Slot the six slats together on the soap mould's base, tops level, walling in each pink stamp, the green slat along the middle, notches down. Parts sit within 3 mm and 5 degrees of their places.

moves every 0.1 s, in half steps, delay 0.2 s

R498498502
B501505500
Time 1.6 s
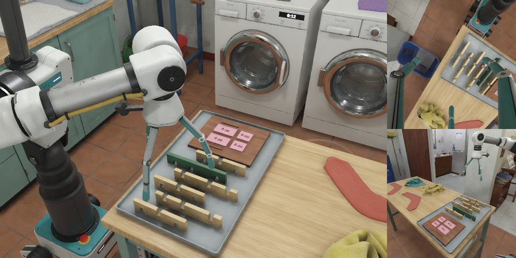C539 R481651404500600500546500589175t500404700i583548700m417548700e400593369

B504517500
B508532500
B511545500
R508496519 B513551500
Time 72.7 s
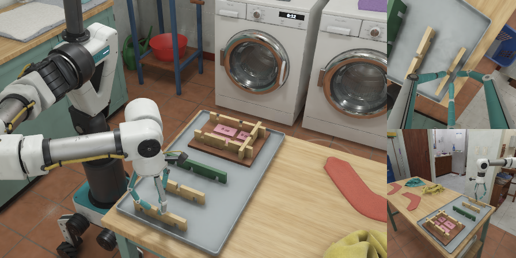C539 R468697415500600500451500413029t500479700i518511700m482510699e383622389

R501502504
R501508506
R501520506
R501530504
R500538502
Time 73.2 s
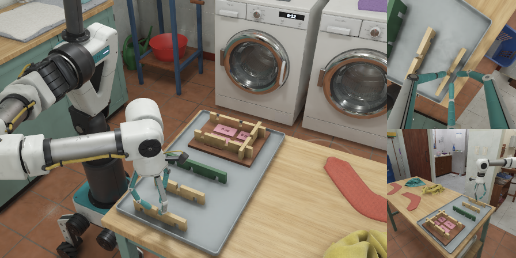C539 R468698416500600500451500413029t500479700i518511700m482510699e384622389

R500542502
R498538502
R499530504
R499520504
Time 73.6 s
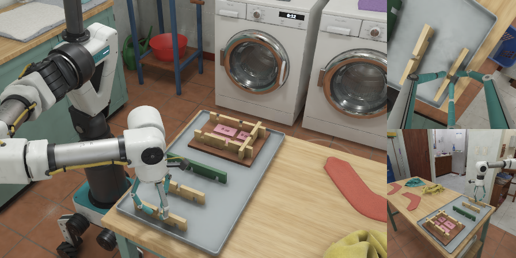C539 R469704416500600500451500413029t500479700i518511700m482510699e385624388

R498512502t500504500i497498500m502499500
Rt500506500i496497500m504498500
Rt500506500i496497500m504498500
Rt500506500i495497500m504498500
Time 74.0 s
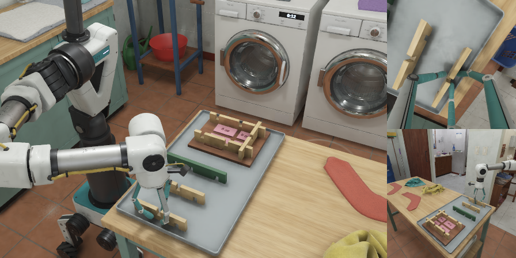C539 R468708416500600500451500413028t500480700i518510700m483510699e385625388

Rt500500499i495498500m504498500
Rt500499499i495497500m504497500
Ri495496500m504497500
Ri495496500m504497500
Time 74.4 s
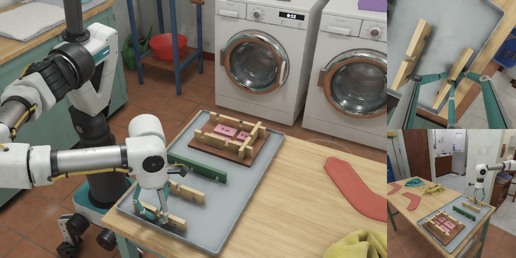C539 R468709416500600500451500413017t500485700i512508700m488508700e385626388

Ri500499499m504497500
Rt500501500i501500499m505497500
Rm505497500
Ri499499500m502498499
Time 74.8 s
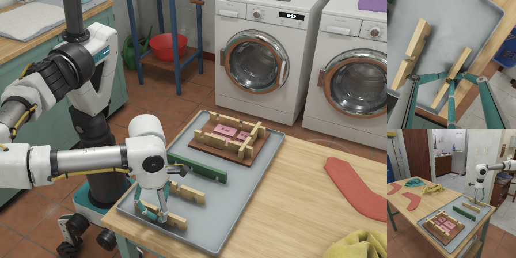C539 R468709416500600500451500413011t500482700i508505700m492505700e385626388

Rt500505498i494496498m506495497
Rt500506498i493495497m506495496
Rt500507498i494496498m506495497
hold
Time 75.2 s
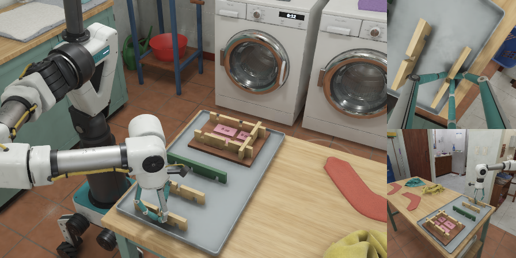C539 R468709416500600500451500413009t500482700i507505699m495504700e385626388

R500494502
R500484502i495496498
R501468504
R499446504e492484502
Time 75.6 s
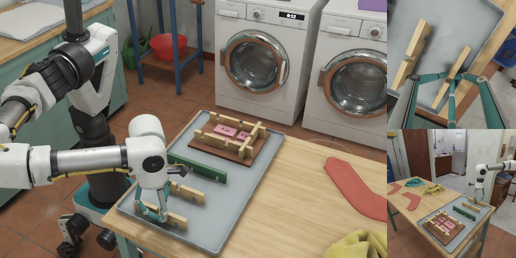C539 R468709416500600500451500413007t500483699i506504699m496504699e385626388

R499428506e493478504
R505418515500494500500e501474504
R513422532500486500500e515474503
R526442566502468500500e544470507
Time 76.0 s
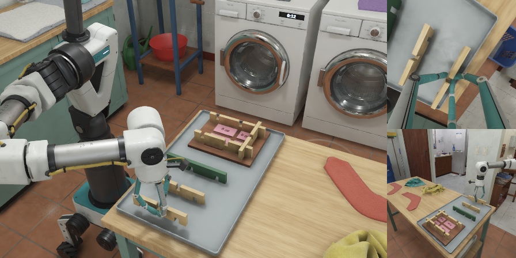C539 R469702416500600500451500413007t500483699i506504699m496504699e384623388

R542462600502452500500e571464509
R557480633502436500500
R565490652502428500500
R569496661502422500500
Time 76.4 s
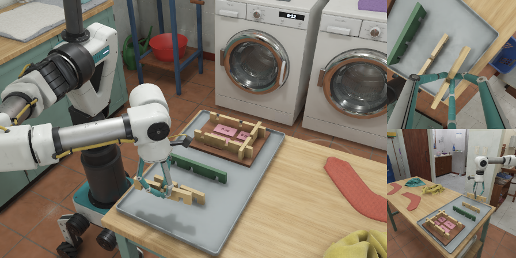C539 R472691425501600500465501406007t500483699i506504699m496504699e391618389

R570496665502420500500e646472545
R568498667502418500500e652476560
R570498667502418500500e650484570
R568498667504420499500e648492583
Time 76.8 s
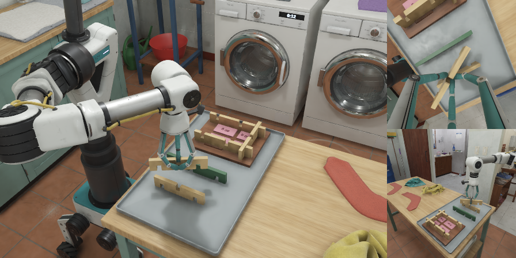C539 R484690450500600501508501400007t500483699i506504699m496504699e414612395

R570498667504420499500e642498592
R568500666504420501500e634502600
R567500662502422500500
R559508645502430500500i494496497m504495498
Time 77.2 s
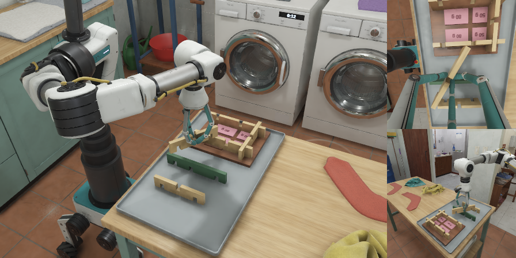C539 R496690477498600502552502415007t500483699i506504699m496504699e440608409

R551516624502440500500
R535516587502458500500
R519512553502474500500
R507504525i495496498m506495497
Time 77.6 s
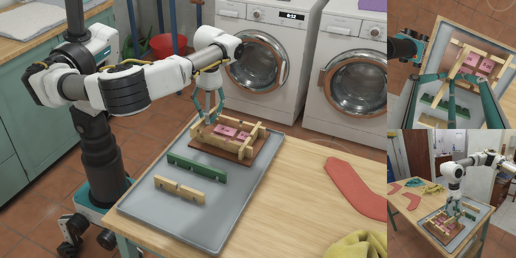C539 R506692502497600501582504443007t500483699i506504698m496504699e460610427

R502502510
hold
hold
R498498502500500498500
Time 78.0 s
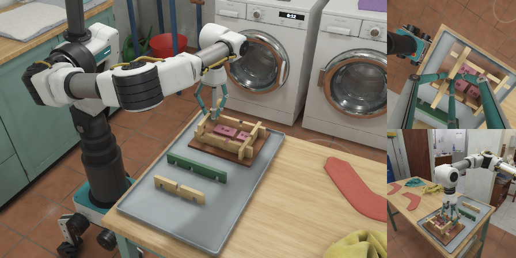C539 R509693508496600502588504453007t500483699i506504699m496504699e465612432

hold
R498498502
hold
hold
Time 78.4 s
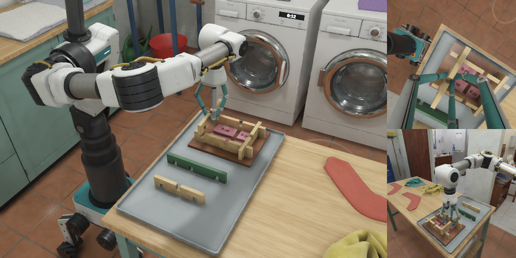C539 R509694508497600502588503453007t500483699i506504699m496504699e464612432

hold
hold
R498500502
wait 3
R498502502500502500500
R498508500498506500500
R498516500
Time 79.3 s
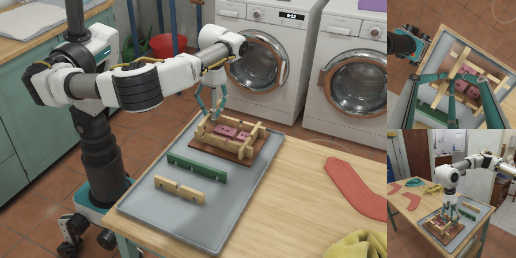C539 R509694508497600502588503453007t500483699i506504699m496504699e465612432

R498522500
R498526502
R498526502500500498500
R498522502
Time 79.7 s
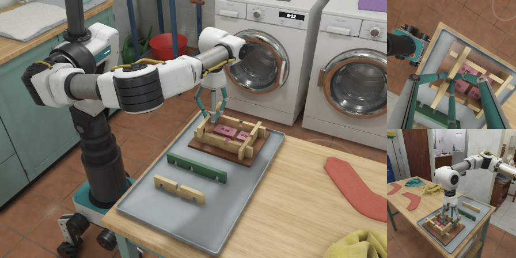C539 R509697508497600501587503451007t500483699i506504699m496504699e465613432

R498518502
R498512500
R498508500
R498504502
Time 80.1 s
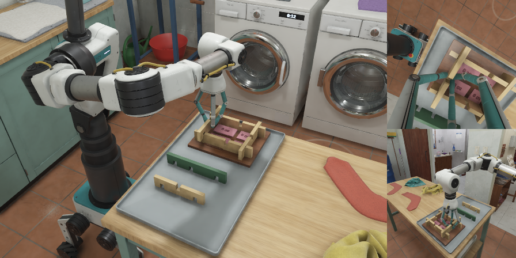C539 R509701508498600501587503451007t500483699i506504699m496504699e465615432

R497502505
R499502506
R501500506
R502500502
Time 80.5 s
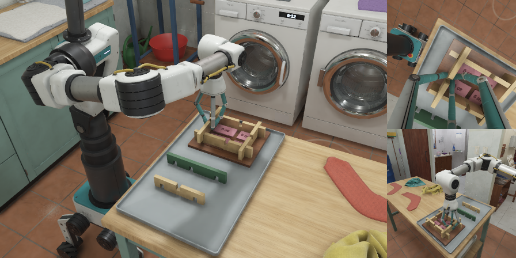C539 R509702508498600501587502451007t500483699i506504699m496504699e465616431

R502502500
R498506500e497500497
R497510503
R495510505
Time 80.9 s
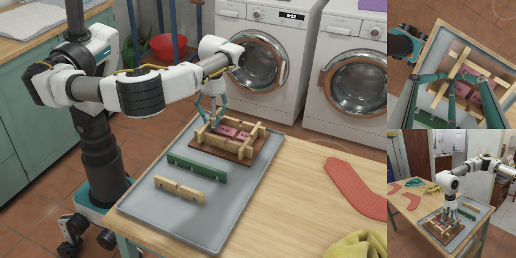C539 R509703508498600501587503451007t500483699i506504699m496504699e466616432

R497512505
R498512502
R500510502
R500506502
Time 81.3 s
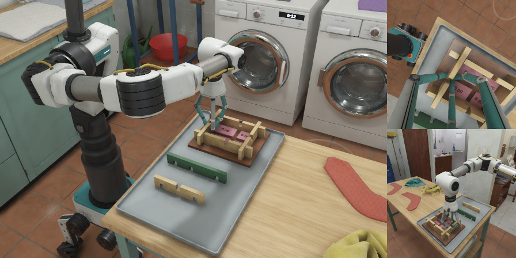C539 R509705508498600501587502451007t500483699i506504699m496504699e466617432

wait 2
R498500502t500505499i496497499m504496499
Rt500502500i499499500m501499500
Rt500499500i501500500m499500500
Rt500499500i501501500m499500500
Rt500498500i502501500m498501500
Rt500498500i502501500m498501500
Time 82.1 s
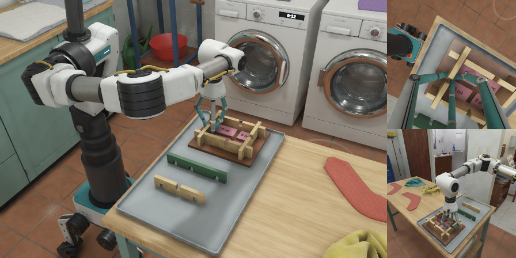C539 R509706508498600501587502451009t500482700i506505699m495505700e466617432

Rt500495500i507503500m493503500
Rt500495500i509505500m489505500
Rt500498500i508504500m490505500
Rt500501500m494503500
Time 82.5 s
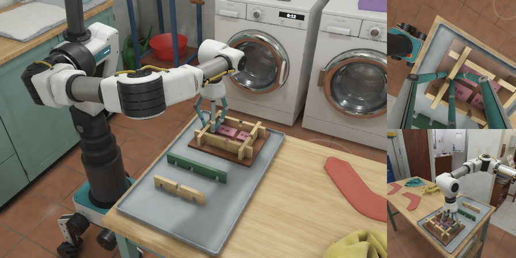C539 R509706508498600501587502451019t500477700i511507699m490507700e466618432

R500496502t500503500
R500484502
R498468502
R498448500i501500501
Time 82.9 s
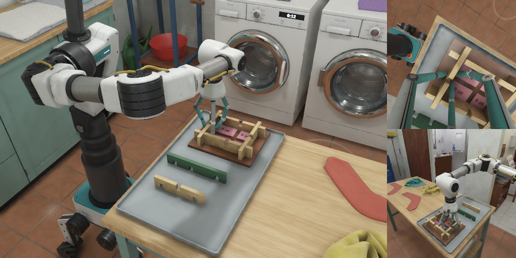C539 R509706508498600501587502451029t500478700i517510699m482511700e466618432

R498436498500504500500
R492438481500514500500
R481450459500528500500
R467468421500552500500e439476433
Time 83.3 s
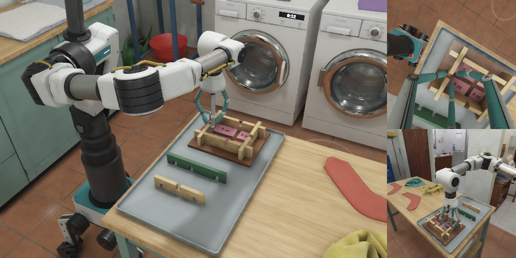C539 R509698508498600501586502450029t500479700i519511700m482511700e465614431

R454482387498574500500e413480408
R441492359498592500500e389486393
R434496344498600500500e372492390
R431498339498604500500
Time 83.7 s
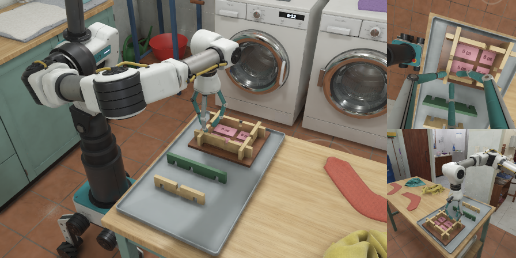C539 R503693494499600502567502426029t500479700i519511700m482511700e456610422

R431498339498606500500
R431500339496608501500e352508417
R434500342496606501500e353510431
R440510359496594501500e370520446
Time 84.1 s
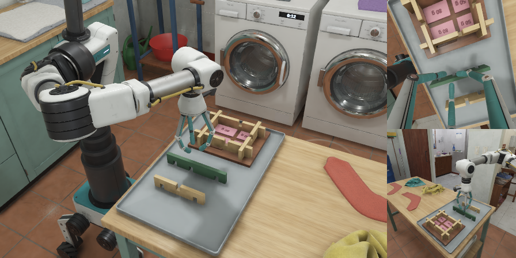C539 R492693466500600502513502401029t500479700i519510700m482511700e433609404

R450520382498580500500e394526461
R466522417498556502500
R479516451498534502500
R490508480
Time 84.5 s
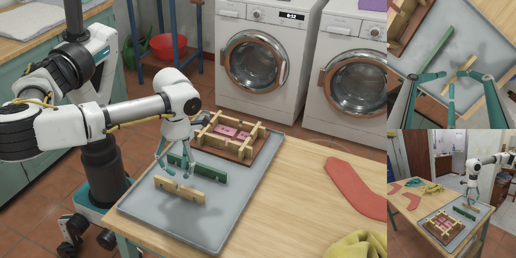C539 R484694445501600501465501406029t500479700i519511700m482511700e411612394

hold
R498502500498502500500
hold
hold
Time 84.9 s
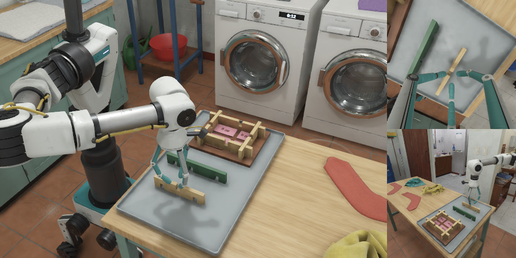C539 R481697438500600500452500413029t500479700i519511700m482511700e406613392

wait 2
R500502502
R501508504
R501520504
R501530504
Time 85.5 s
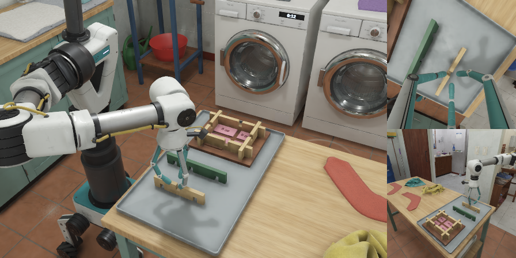C539 R481697438500600500451500413029t500479700i519510700m482511700e406613392

R500538502
R498540502
R498538502
R498532502
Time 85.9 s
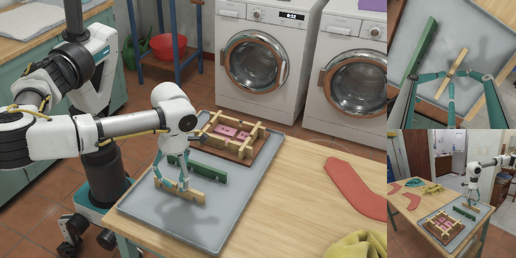C539 R481702439500600500451500413029t500479700i519510700m482511700e407615392

R498522502
R498512502t500503500i496498500m502498500
Rt500506500i494497500m504497500
Rm504497500
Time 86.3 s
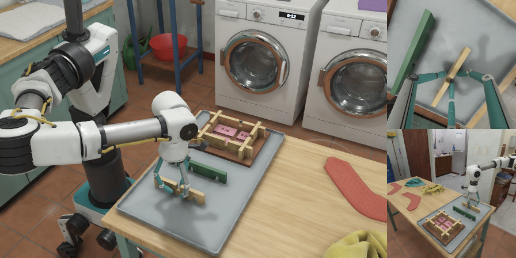C539 R481708438500600500451500413029t500479700i519511700m482511700e408618392

Rt500501500i495497500m505497500
Ri495497500m505497500
Ri494497500m505497500
Ri494496500m505497500
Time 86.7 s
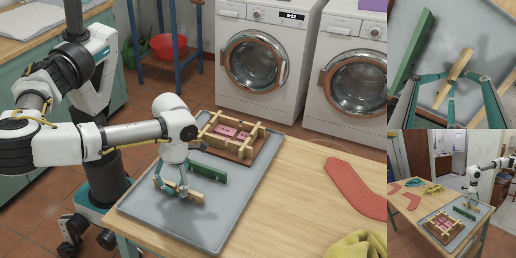C539 R481709438500600500451500413018t500484700i513508700m486508700e408618392

Ri494496500m505497500
Ri499499499m505497499
Rm505497500
Rt500506498i494495497m504497498
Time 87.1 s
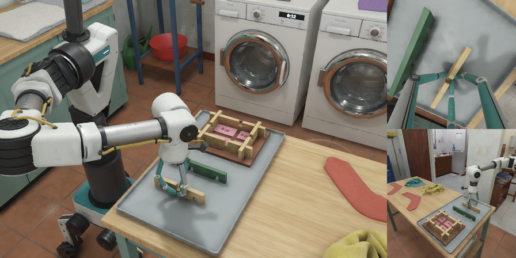C539 R481709438500600500451500413010t500482700i506504701m492505700e408618392

Rt500508498i490493497m507495497
Ri490494497
Rt500507498i492495497m507496497
Ri493494497
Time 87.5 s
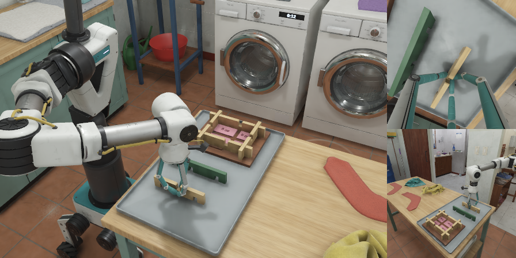C539 R481709438500600500451500413007t500482700i505503700m495503700e408618392

R498484502i492494497
R498468502
R500442502e486480501
R501426506500502500500i492494496e487470505
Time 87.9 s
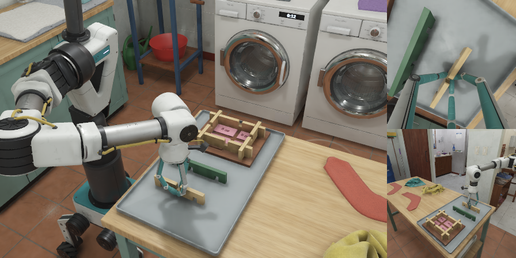C539 R481708438500600500451500413006t500482700i504503700m495504700e408618392

R510418516500510500500
R522422534500522500500
R547442566500546500500
R569464596500570500500
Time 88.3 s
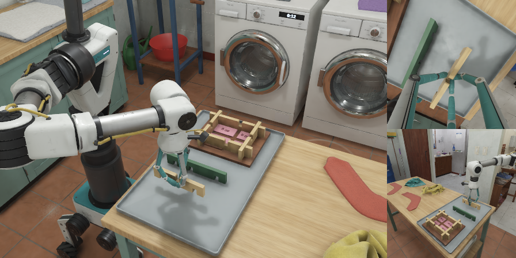C539 R481698439500600500450500413006t500482700i504503700m494503700e407614392

R589484622500590500500e628454563
R601492640502602498500e637454579
R605496649502608498500e641458595
R606498651501610496500e635464606
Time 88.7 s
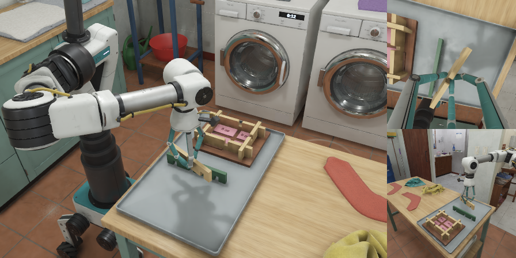C539 R491691452500600500424500435006t500482700i504503700m494503700e421606399

R607500649501610496500e629472618
R604500645501608496500e619478626
R594508633501600496500
R579514614499586496500
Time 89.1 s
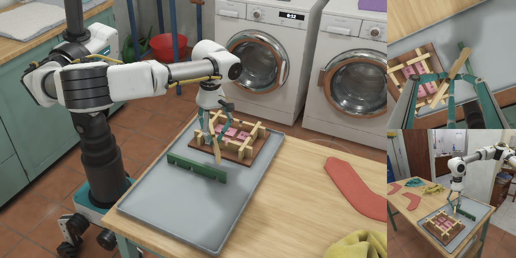C539 R510691476501600500400501492006t500482700i504503700m494503700e445599417

R556514580499560496500
R533510550500536498500
R515504523502518498500
R504502509
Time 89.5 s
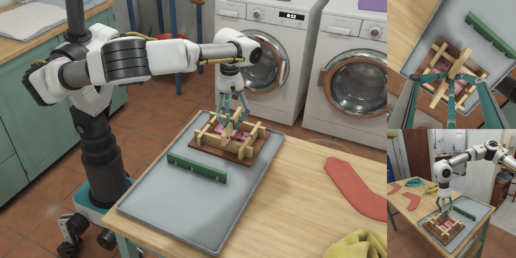C539 R524693496502600498409502542006t500482700i504503700m494503700e461597436

hold
hold
hold
hold
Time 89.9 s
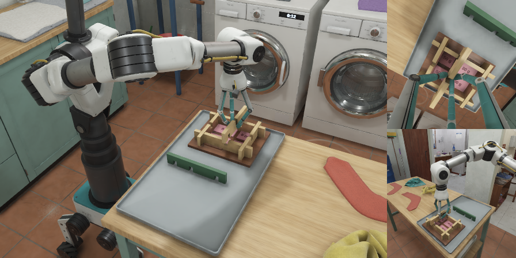C539 R526694498502600499413503549006t500482700i504503700m494503700e462598439

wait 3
R499498504501496504500
R497498505502494510500
R497502505
R498508502499496506500
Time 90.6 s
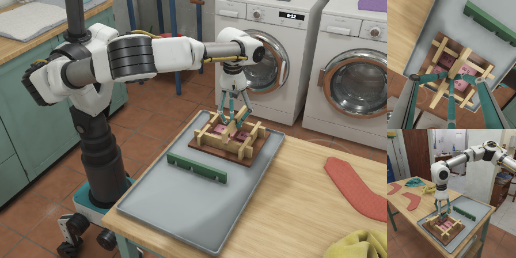C539 R526694499501600499412502548006t500482700i504503700m494503700e462598439

R498516502
R498524502
R498526502
R498526502
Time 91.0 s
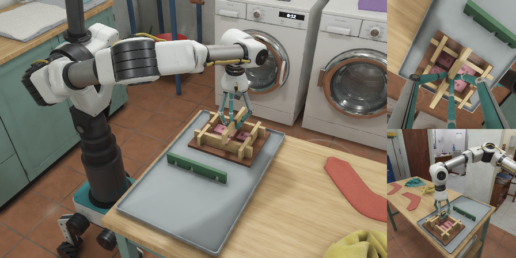C539 R525695499498600499411498546006t500482700i504503700m494503700e464600439

R498522502
R498518502
R501512504
R499508504
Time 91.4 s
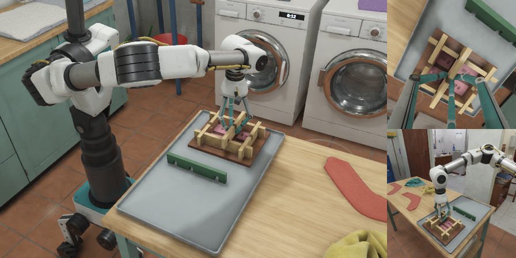C539 R525700499498600499411498546006t500482700i504503700m494503700e465602439

hold
R497502503
R496500501
R498500498
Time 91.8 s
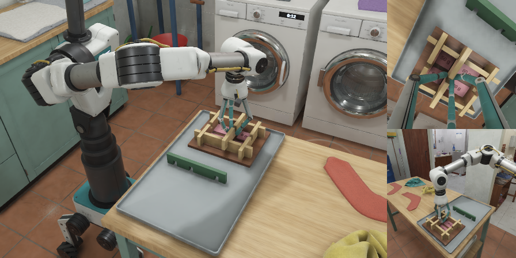C539 R525702499498600499411498546006t500482700i504503700m494503700e466603439

R502500498
R502502502
R501504504
R499504504
